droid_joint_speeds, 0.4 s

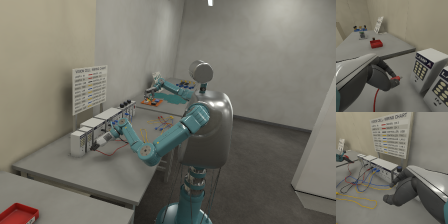R joints 62 64 -35 66 116 -82 -10, 517 -402 232, -23 63 -74, 94 34 0, 16, tips 15 25 124, 15 69 125, 6 43 74. L joints 48 30 -47 96 -4 -99 133, 611 291 81, 62 -4 -78, -7 -100 0, 1, tips 16 -36 124, 17 -57 125, 7 -46 63. Torso joints 298. Base. Camera 52 1210 694, 16 -94 -31, -97 -22 14

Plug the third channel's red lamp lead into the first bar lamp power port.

[0.00, 0.00, 0.00, 0.00, 0.00, 0.00, 0.00, 0.83, 0.000, 0.000, 0.000, 0.000, 0.000, 0.000, 0.000, 0.000, 0.000, 0.12, -0.23, -0.08, -0.57, -0.04, 0.33, 0.00, 1.00, 0.006, -0.030, -0.021, 0.007, 0.030, -0.022, 0.000, 0.000, 0.000, 0.001, 0.000, 0.000, 0.000]
